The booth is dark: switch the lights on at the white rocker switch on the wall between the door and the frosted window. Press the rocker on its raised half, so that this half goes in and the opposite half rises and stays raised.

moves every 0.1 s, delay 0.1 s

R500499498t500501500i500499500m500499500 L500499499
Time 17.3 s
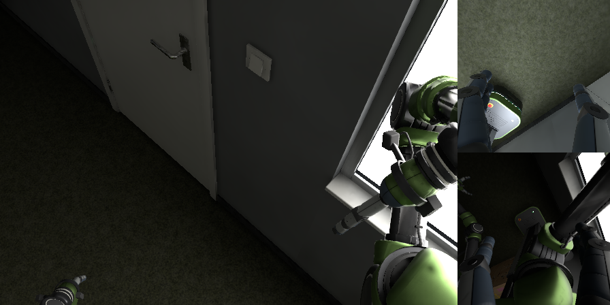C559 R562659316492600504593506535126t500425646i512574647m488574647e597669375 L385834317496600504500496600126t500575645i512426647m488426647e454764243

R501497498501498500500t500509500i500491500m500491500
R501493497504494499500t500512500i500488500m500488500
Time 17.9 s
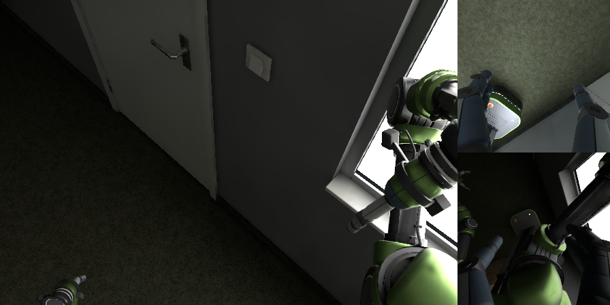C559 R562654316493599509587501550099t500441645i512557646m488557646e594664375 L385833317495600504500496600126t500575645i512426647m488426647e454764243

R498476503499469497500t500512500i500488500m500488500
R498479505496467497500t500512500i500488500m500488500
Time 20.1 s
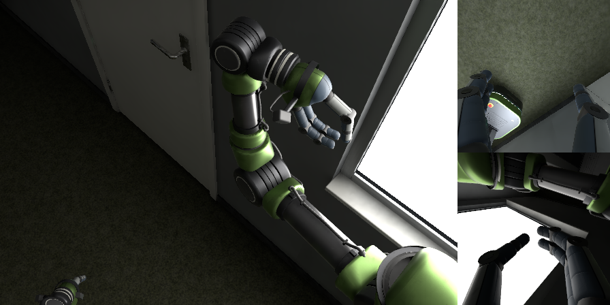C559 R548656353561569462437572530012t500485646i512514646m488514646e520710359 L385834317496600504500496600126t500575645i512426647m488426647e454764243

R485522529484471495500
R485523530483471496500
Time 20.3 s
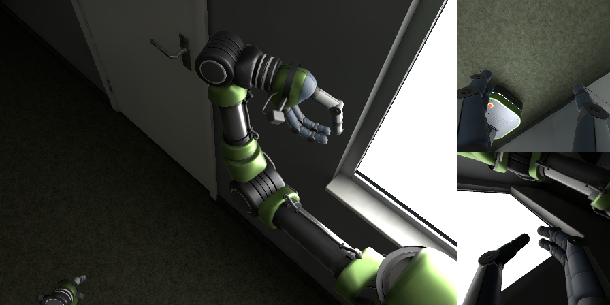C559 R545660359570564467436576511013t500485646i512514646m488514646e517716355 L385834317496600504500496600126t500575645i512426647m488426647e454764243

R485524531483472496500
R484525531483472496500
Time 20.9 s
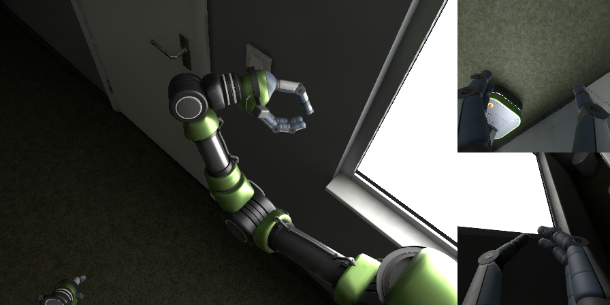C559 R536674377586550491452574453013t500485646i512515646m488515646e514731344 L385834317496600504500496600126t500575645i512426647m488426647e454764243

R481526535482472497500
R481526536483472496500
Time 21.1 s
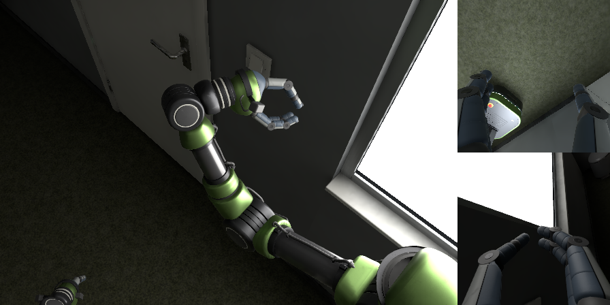C559 R533678384588548501463569437013t500485646i512515646m488515646e514734341 L385834317496600504500496600126t500575645i512426647m488426647e454764243

R481526536483472496500
R480525536483471496500
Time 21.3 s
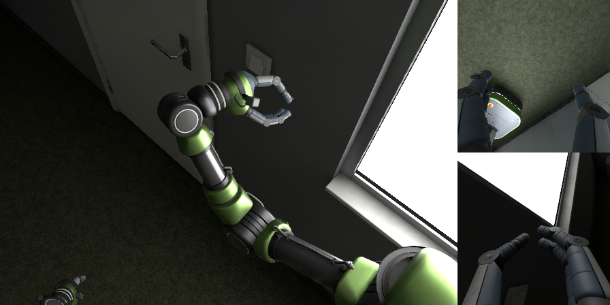C559 R529683391588546510477562425013t500485646i512515646m488515646e514737339 L385834317496600504500496600126t500575645i512426647m488426647e454764243

R479525537483471496500
R479525537483471496500
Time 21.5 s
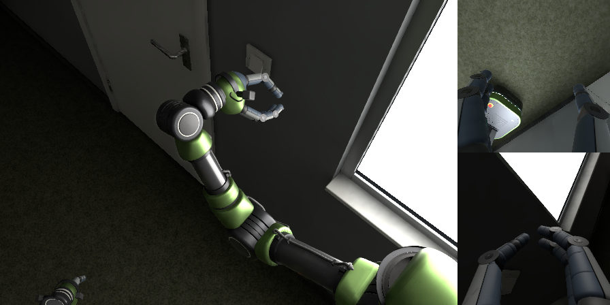C559 R526687396587545518488555418013t500485646i512515646m488515646e515740338 L385834317496600504500496600126t500575645i512426647m488426647e454764243

R479525537483471495500
R480525537484471495500
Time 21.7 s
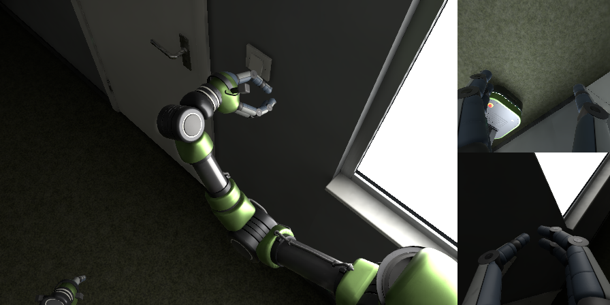C559 R521693405583546531510543410013t500485646i512515646m488515646e516742337 L385834317496600504500496600126t500575645i512426647m488426647e454764243

R481523535486472495500
R484520532487474496500
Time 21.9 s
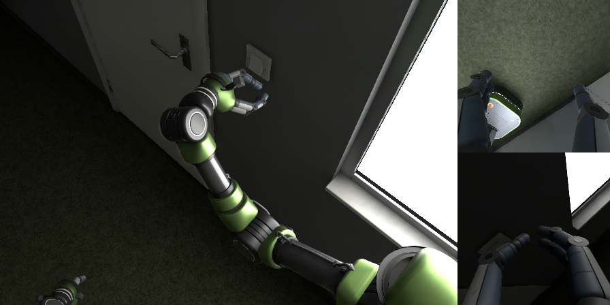C559 R517698412578547541527533410013t500485646i512515646m488515646e518744337 L385834317496600504500496600126t500575645i512426647m488426647e454764243

R487517526490478497500
R490514521492482498500
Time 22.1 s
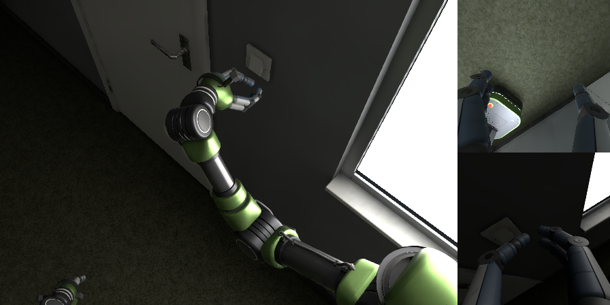C559 R514702418573548549542525413013t500485646i512515646m488515646e520746338 L385834317496600504500496600126t500575645i512426647m488426647e454764243

R493510515494486499500
R495507510496490499500
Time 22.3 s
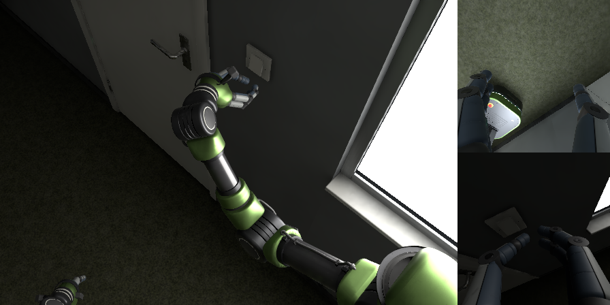C559 R512704422568550554551520417013t500485646i512515646m488515646e522746338 L385834317496600504500496600126t500575645i512426647m488426647e454764243

R497504506498494500500
hold
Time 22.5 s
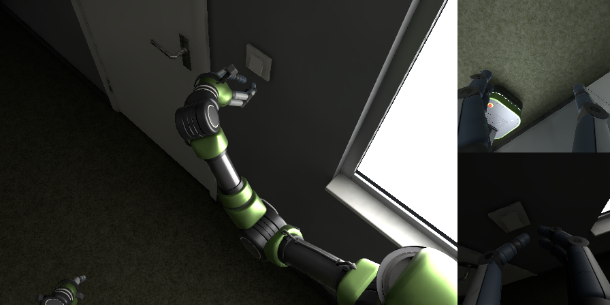C559 R510706424565550557556518419013t500485646i512515646m488515646e523747339 L385834317496600504500496600126t500575645i512426647m488426647e454764243

R501500500500499500500
hold
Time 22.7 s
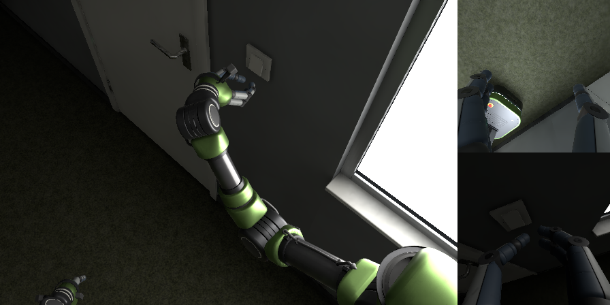C559 R510706425564551558557518420013t500485646i512515646m488515646e523747339 L385834317496600504500496600126t500575645i512426647m488426647e454764243

hold
hold
hold
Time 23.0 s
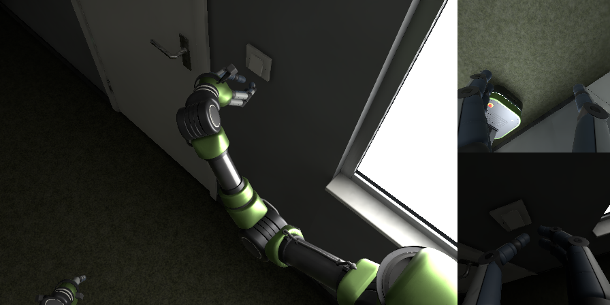C559 R510706425564551558558518420013t500485646i512515646m488515646e523747339 L385834317496600504500496600126t500575645i512426647m488426647e454764243

hold
R502498498
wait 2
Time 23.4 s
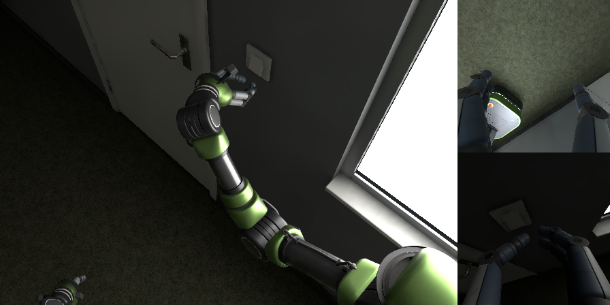C559 R510706424564551558558518420013t500485646i512515646m488515646e523747339 L385834317496600504500496600126t500575645i512426647m488426647e454764243

hold
R501500500
R500505506499498499500
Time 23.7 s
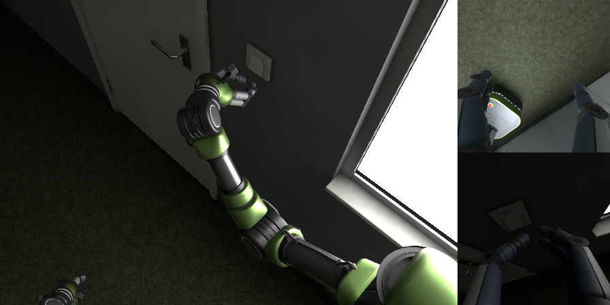C559 R510706424564551558558518420013t500485646i512515646m488515646e523747339 L385834317496600504500496600126t500575645i512426647m488426647e454764243

R499512514497495498500
R497521524496492497500
